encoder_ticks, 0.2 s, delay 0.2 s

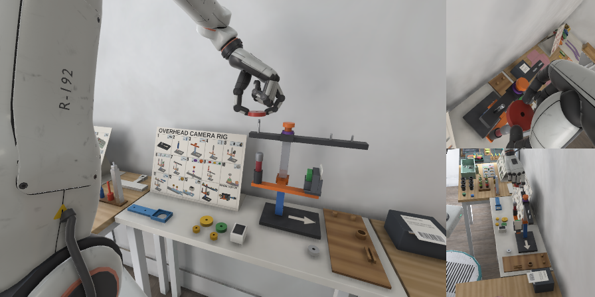R joints -24 11 84 -66 96 56, 624 117 385, 0 0 -100, 56 -83 0, 28, tips 23 33 157, 23 99 156, 9 64 89, -14 61 79, -31 60 72. Torso joints 472. Camera 74 -211 481, 72 62 -31, 65 -76 1
1770,2171,3004,1297,3143,2685,28,23,33,157,23,99,156,9,64,89,-14,61,79,-31,60,72,472

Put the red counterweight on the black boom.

1774,2233,2938,1291,3143,2688,12,25,50,151,25,85,151,9,64,89,-14,62,79,-31,60,72,472
